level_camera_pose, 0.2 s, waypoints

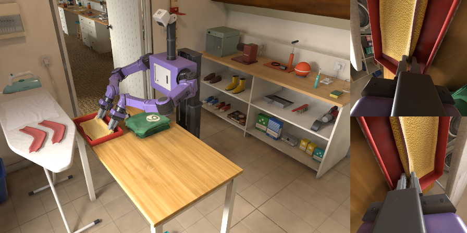R -521 928 1584, -46 82 -35, -65 -58 -49, 14. L -415 928 1443, -46 81 -35, 65 58 49, 14. Base. Camera 1763, 0 50 86, 100 0 0
R370732646454582465435442451014 L396732611454581465565558549014 B500500500

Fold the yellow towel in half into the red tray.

R370732646454582465435442451022 L397732611454582465566558549019
